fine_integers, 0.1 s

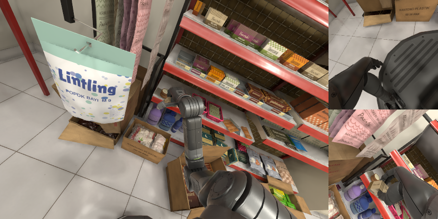R 487 -522 652, 19 -38 -91, 80 -47 37, 23, tips 15 29 123, 24 67 125, 5 67 125, -10 43 56, -22 41 51. L 170 131 304, -35 -13 -93, -91 28 31, 96, tips 15 12 123, 21 -106 124, 4 -106 125, -13 -107 122, -28 -104 102. Base. Head -48 29. Camera 287 -69 1049, 30 -65 -70, -66 -67 34
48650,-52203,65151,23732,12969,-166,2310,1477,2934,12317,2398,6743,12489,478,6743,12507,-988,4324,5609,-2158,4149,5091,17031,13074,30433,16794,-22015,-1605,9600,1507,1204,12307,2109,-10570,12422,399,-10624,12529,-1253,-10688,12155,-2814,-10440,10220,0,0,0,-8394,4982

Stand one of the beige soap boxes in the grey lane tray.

49708,-55345,70696,23305,10557,-724,811,1871,6615,10531,2077,4811,11851,481,4771,11677,-1006,4312,5581,-2117,4148,5089,17032,13082,30433,16795,-22020,-1595,9600,1505,1202,12308,2110,-10567,12423,399,-10620,12530,-1254,-10690,12154,-2814,-10437,10222,-22,-9,-2,-8391,4984
